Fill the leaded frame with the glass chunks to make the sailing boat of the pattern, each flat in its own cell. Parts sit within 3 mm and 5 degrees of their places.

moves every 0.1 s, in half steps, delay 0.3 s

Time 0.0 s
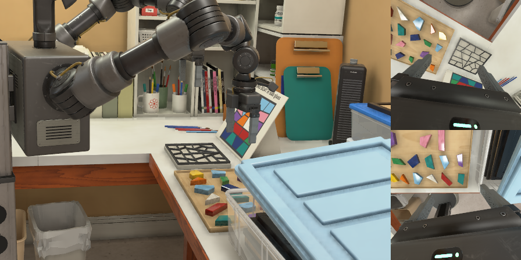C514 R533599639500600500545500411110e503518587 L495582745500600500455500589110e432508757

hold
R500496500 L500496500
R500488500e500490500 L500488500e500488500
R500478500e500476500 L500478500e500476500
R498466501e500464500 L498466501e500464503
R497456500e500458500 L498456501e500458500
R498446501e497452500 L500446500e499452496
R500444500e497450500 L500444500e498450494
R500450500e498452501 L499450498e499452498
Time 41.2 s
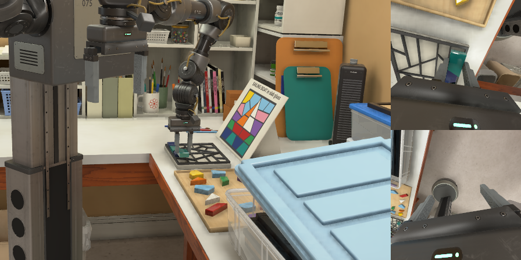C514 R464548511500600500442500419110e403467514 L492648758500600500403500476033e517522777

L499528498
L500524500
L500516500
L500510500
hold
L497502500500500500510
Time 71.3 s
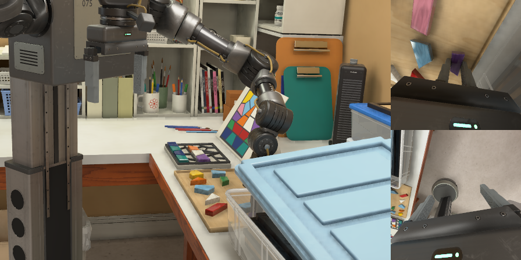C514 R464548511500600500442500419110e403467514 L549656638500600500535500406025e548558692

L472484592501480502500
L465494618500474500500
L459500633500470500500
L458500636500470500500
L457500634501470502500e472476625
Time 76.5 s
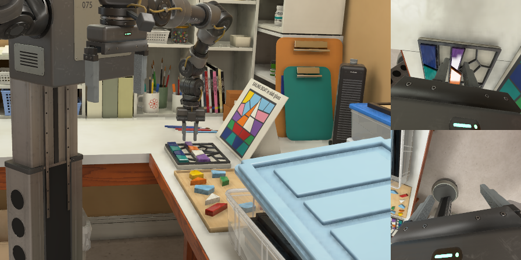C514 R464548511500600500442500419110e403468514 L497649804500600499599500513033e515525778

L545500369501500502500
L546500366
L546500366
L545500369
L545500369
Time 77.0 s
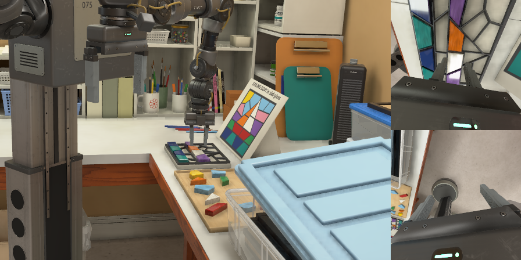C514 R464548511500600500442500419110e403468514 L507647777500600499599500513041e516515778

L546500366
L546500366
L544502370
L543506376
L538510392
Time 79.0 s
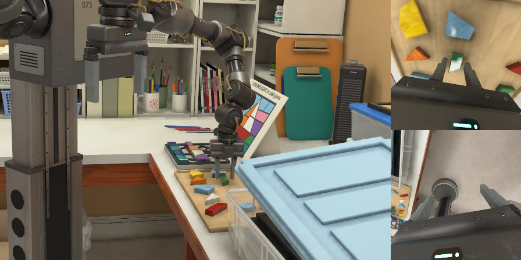C514 R464548511500600500442500419110e403468514 L529657713500600499599500513041e529545761

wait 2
L500500500
L500498500
L500490500
L500478500
L498456501
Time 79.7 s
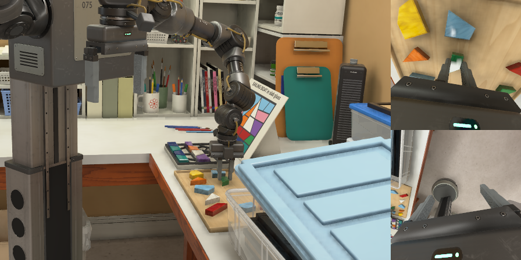C514 R464548511500600500442500419110e403468514 L529657713500600500599500513025e529546761

L496438508
L488444530500498500500
L474464558
L456484594500496503500
L447494622498496501500
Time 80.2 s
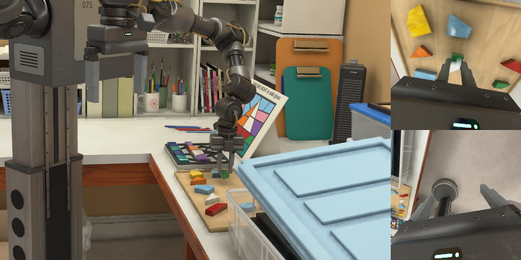C514 R464548511500600500442500419110e403468514 L529649714501600500599499513025e529541763

L441498639500496500500
L440500642499496498500
L439498643500494500500
L440498642500494500500
L439498640500494500500
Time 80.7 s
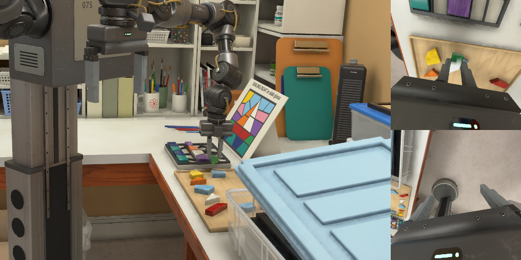C514 R464548511500600500442500419110e403468514 L518645737500600500599500516025e520523774

L439500640
L439500643500496500500
L439500640500496500500
L443502630502494499500
L451508613
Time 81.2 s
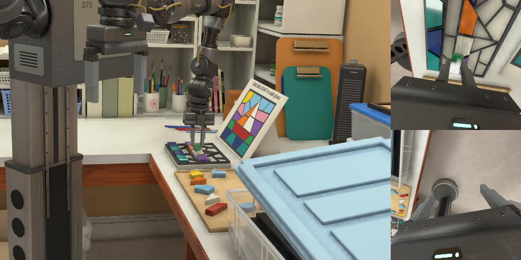C514 R464548511500600500442500419110e403468514 L503645773499600500598501521025e516513777

L464512581
L480514546500498500500
L492510519
hold
L499502498
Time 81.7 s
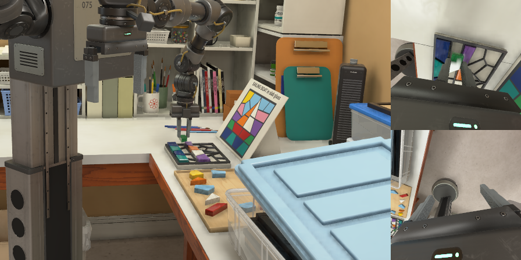C514 R464548511500600500442500419110e403468514 L490646803500600500597500523025e514524778

hold
hold
hold
L500510500499500498500
L500518500
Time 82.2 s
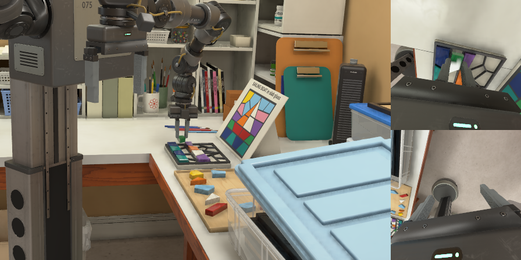C514 R464548511500600500442500419110e403468514 L489648805499600500597501524025e514527778

L500522500499500498500
L500518500
L500514500
L500508500
L499504498
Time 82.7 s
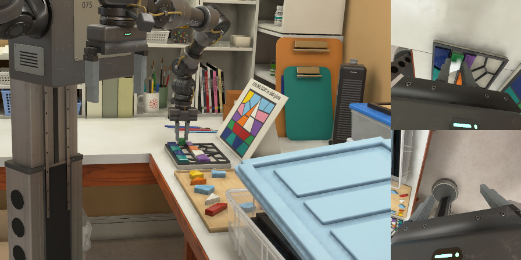C514 R464548511500600500442500419110e403468514 L489651805500600499597500524025e513530778

L499502498500500500510
L500500500500500500507
hold
hold
hold
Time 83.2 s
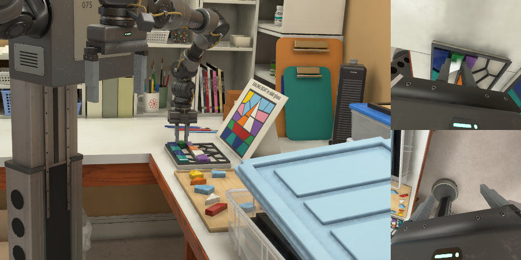C514 R464548511500600500442500419110e403468514 L489653805500600499597500524025e513533778

hold
L500492500
L499484498
L501474489
L505472474500504500508
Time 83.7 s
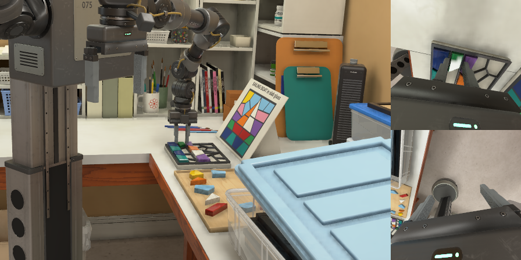C514 R464548511500600500442500419110e403468514 L489653805500600499597500524032e513533778

L512480440500510500500
L520492404500514500500
L524498378500518500500
L527500365498520501500
L527500361498522501500
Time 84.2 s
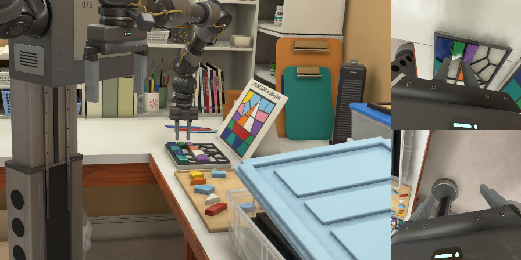C514 R464548511500600500442500419110e403468514 L491648794501600499598499519040e515523778

L528500360500522500500
L527500358500522500500
L527500358500522500500
L528500360500522500500
L529500361500520500500
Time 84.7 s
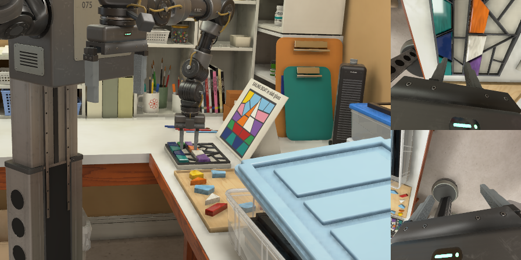C514 R464548511500600500442500419110e403468514 L497647763501600499600499502040e517518777

L527500358500522500500
L525502359501522502500e543586451
L527502358501522502500
L531500360501522502500
L529500361501522502500
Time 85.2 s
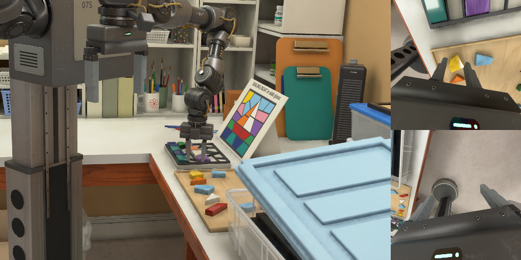C514 R464548511500600500442500419110e403468514 L504647728501600499599499483040e521530773

L528500360502522499500
L527502361502520499500
L525502359503520500500e562548341
L524502360501522502500e562512328
L527502361503522500500e558490329
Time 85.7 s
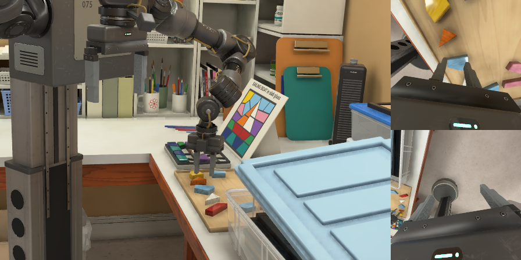C514 R464548511500600500442500419110e403467514 L512647689501600499593499463040e538557742

L527504371503520500500e538486349
L520508386501518502500e517494378
L513514422500512500500
L507516457
L503512485499502498500
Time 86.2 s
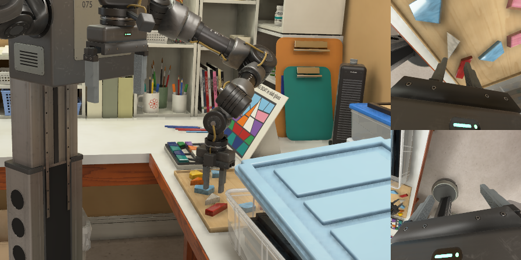C514 R464548511500600500442500419110e403467514 L518648658500600500586500449040e548557709

L502508496
hold
hold
hold
L498514501
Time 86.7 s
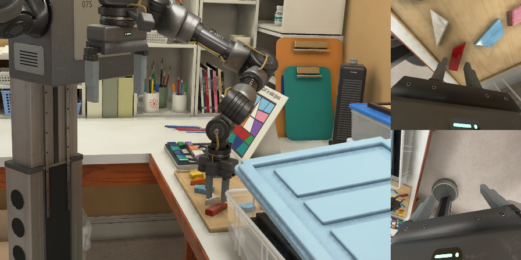C514 R464548511500600500442500419110e403467514 L520651650500600500583500445040e548558698

L498526501
L498530501
L500524500
L500516500
L500508500500502500460
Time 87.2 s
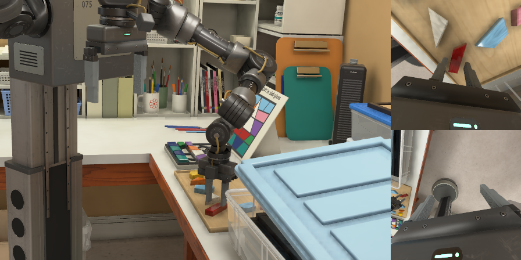C514 R464548511500600500442500419110e403467514 L519654650500600500584500445040e548560698

hold
L500500500500500500500
hold
L500498500
L500490500
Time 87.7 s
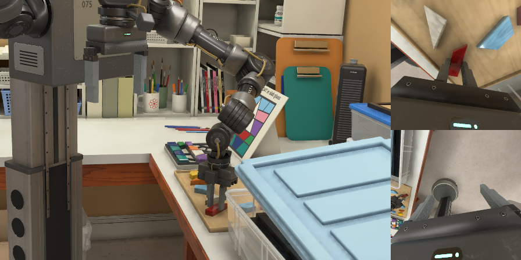C514 R464548511500600500442500419110e403467514 L520657650500600500583500444026e547562699

L501478502
L500454503
L499438508e523454497
L495444529500494500500e525446509
L488464560501488502500
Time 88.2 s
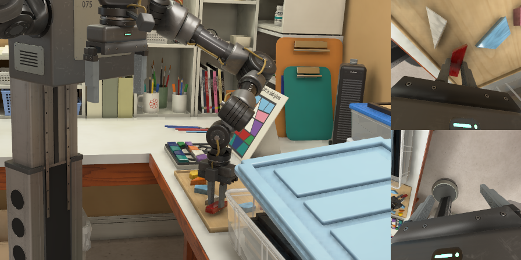C514 R464548511500600500442500419110e403467514 L520654650500600500583500445025e547561699

L480482599501482502500
L475494628500480500500
L471500646500476500500
L471500646500476500500
L471500646500476500500
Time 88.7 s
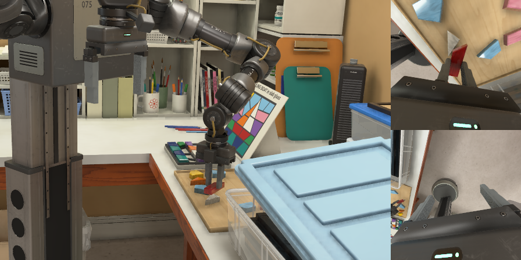C514 R464548511500600500442500419110e403467514 L517644664500600500588500452025e551552707

L471500646500476500500
L471498649500474500500
L470498647498474501500
L472498648498474501500
L472498648500476500500
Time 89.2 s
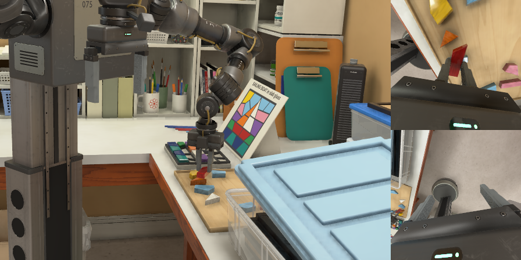C514 R464548511500600500442500419110e403467514 L510645701500600500596500472025e540547745

L474498646500476500500
L473500645500474500500
L474500644499474498500
L474500646499476498500
L472498648500476500500
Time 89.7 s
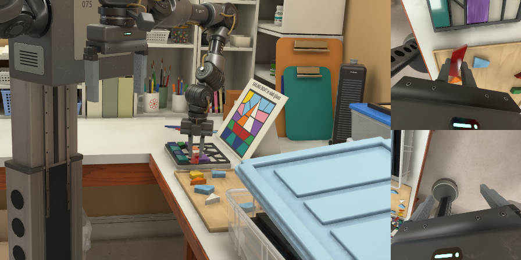C514 R464548511500600500442500419110e403467514 L503645738500600500600501494025e520526774

L472500648500474500500
L474502636500476500500
L478506618502480499500
L484510583502486499500
L490514546500492500500
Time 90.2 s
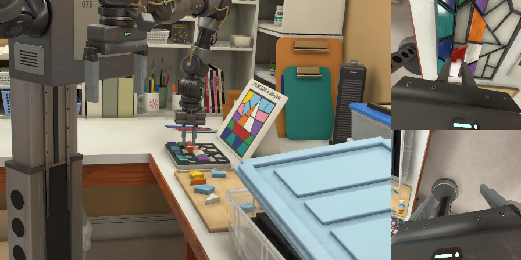C514 R464548511500600500442500419110e403467514 L495645777500600499598500518025e514515779

L496510518
L498506507
hold
hold
hold
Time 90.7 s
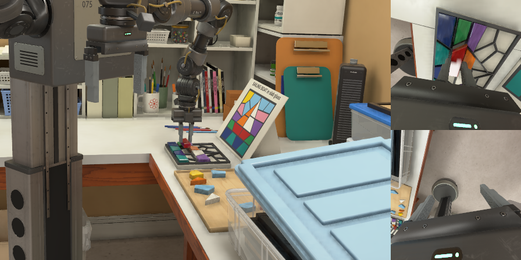C514 R464548511500600500442500419110e403467514 L493647789500600499597500524025e515519779

L502510499
L500520497502500499500
L500524497
L499518498
L500512500501500502500
L500508500
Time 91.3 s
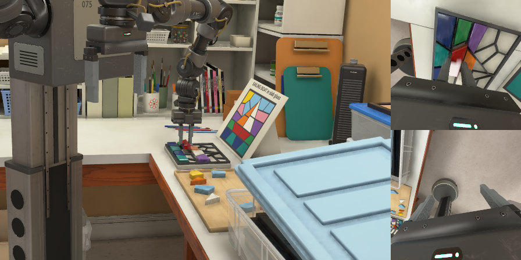C514 R464548511500600500442500419110e403467514 L493649789500600500597500524025e515522778

L500504500
L500502500500500500510
L500500500500500500507
hold
hold
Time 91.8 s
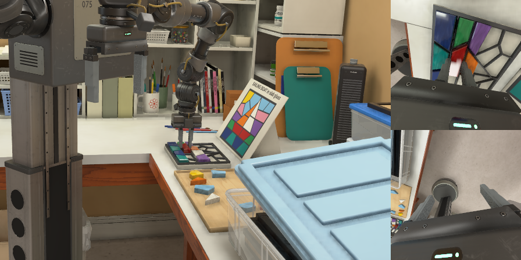C514 R464548511500600500442500419110e403467514 L493653789500600501597500524025e516526777

hold
hold
L500492500
L500484500
L508474494500504500500
L519472483500514500508
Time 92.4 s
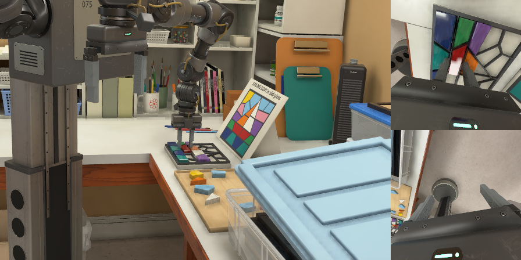C514 R464548511500600500442500419110e403467514 L493653789500600501597500524032e516526777

L547480459500534500500
L574492435500552500500
L598500417498566501500
L608500411498574501500
L612500406500576500500
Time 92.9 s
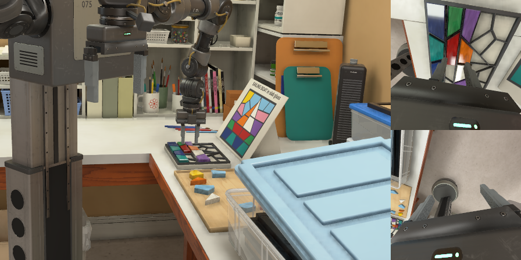C514 R464548511500600500442500419110e403467514 L502648782500600501600500504040e514516779

L614500405500578500500
L611500405500578500500
L612500406500578500500
L610500407500576500500
L612500406500576500500
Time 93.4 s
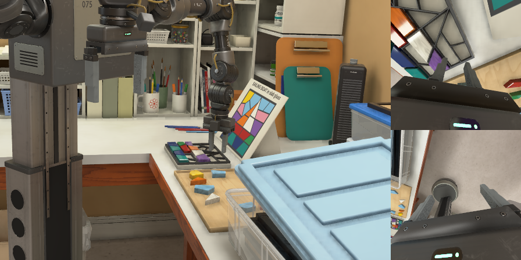C514 R464548511500600500442500419110e403467514 L529648759500600500581500441040e518519776

L612500406500578500500
L610502407500576500500
L601504412500572500500
L590508420500564500500
L566514444502546499500
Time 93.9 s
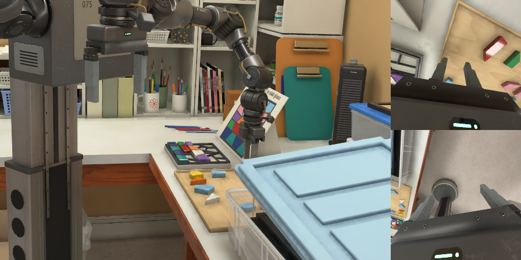C514 R464548511500600500442500419110e403467514 L557648735500600500527500404040e528533766

L537516469502526499500
L514512489
L503506498
L498504501
L498502501
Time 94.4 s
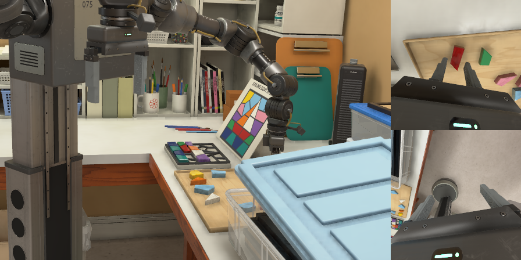C514 R464548511500600500442500419110e403467514 L571650723500600500493500400040e536541755

hold
L500500500500502500500
hold
hold
L500512500
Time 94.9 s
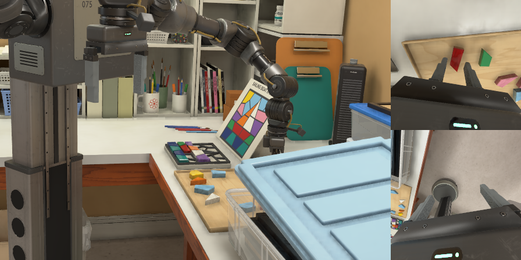C514 R464548511500600500442500419110e403467514 L571651723500600500493500400040e536542754

L500526500
L499530498
L500524500
L500514500
L500506500499500498460
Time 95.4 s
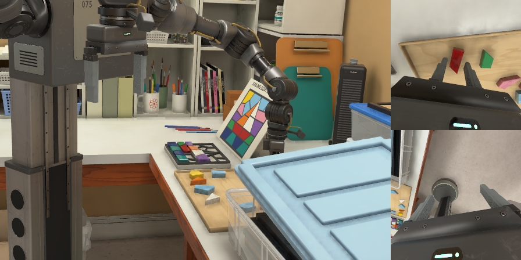C514 R464548511500600500442500419110e403467514 L571654723500600500492500400040e536543753

hold
L498500501500500500500
hold
hold
L500492500
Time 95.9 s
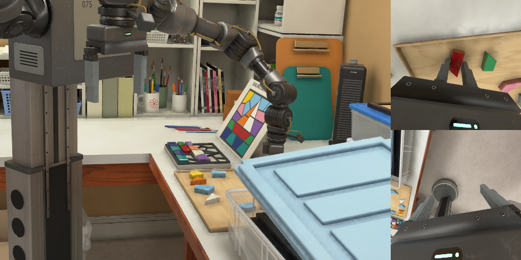C514 R464548511500600500442500419110e403467514 L571657723500600500492500400026e536545752

L500478500
L500454500500498500500
L494438502500496500500
L474444515500482500500
L453462531500466500500
L423484551500444500500
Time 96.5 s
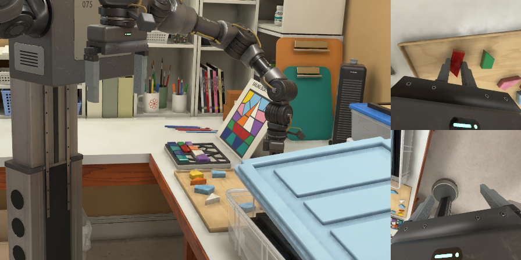C514 R464548511500600500442500419110e403467514 L571653723500600500492500400025e536543754

L402494566498428501500
L388500574498420501500
L385498574498418501500
L385498574500416500500
L385498574500414500500
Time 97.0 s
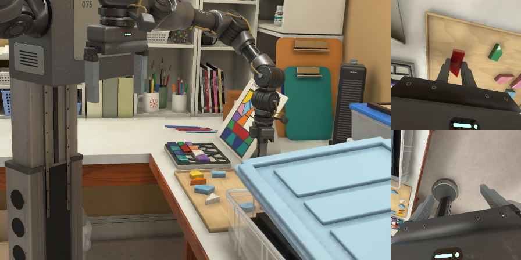C514 R464548511500600500442500419110e403467514 L558645732500600500528500404025e528532766

L386500575500416500500
L388500574498418501500e471460522
L385500576498416501500e473470518
L388500574500418500500
L394502572500422500500
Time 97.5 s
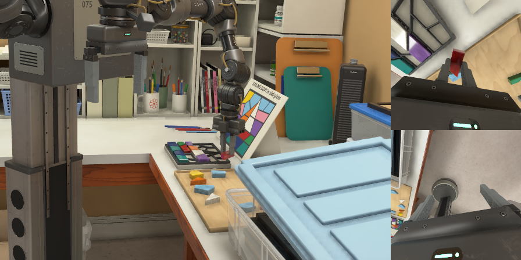C514 R464548511500600500442500419110e403467514 L529645751500600500584500446025e519518776

L406506562500430500500
L435510543500452500500
L463512524500474500500
L486512508500490500500
L496508501500496500500
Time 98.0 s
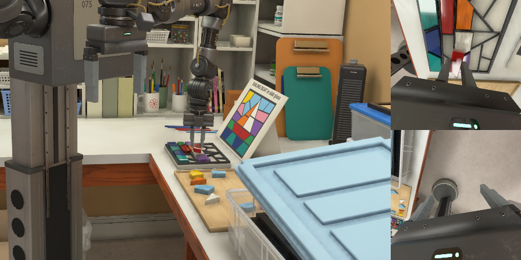C514 R464548511500600500442500419110e403467514 L502645769500600500599500512025e515514778

hold
hold
hold
L500510500
L500520500
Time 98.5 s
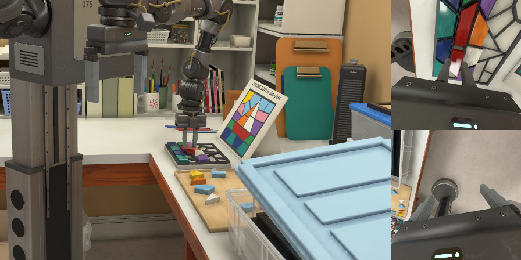C514 R464548511500600500442500419110e403467514 L497648772500600500597500524025e515517778

L500522500
L500518500
L500512500
L500508500
L500504500
L500502500500500500510
